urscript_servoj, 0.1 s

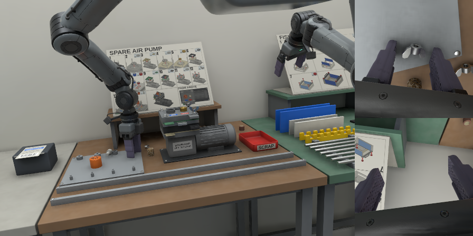R joints -19 2 5 138 -2 -82 -15, 416 -288 1135, 60 -8 -79, -17 96 -23, 94. L joints 47 49 -84 78 -56 -20 -8, 422 351 877, 0 0 -100, 88 -48 0, 49. Torso joints 641. Base. Camera -669 340 1268, 96 -15 -24, -17 -98 -9
servoj([-0.3289, 0.0330, 0.0838, 2.4029, -0.0418, -1.4258, -0.2587]) # right
rq_move(0) # right
servoj([0.8203, 0.8583, -1.4713, 1.3533, -0.9770, -0.3449, -0.1360]) # left
rq_move(121) # left
set_torso([0.641])
set_base([0.000, 0.000, 0.0000])

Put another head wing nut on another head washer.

servoj([0.8183, 0.8624, -1.4704, 1.3579, -0.9715, -0.3439, -0.1377]) # left
set_base([0.000, 0.000, -0.0003])
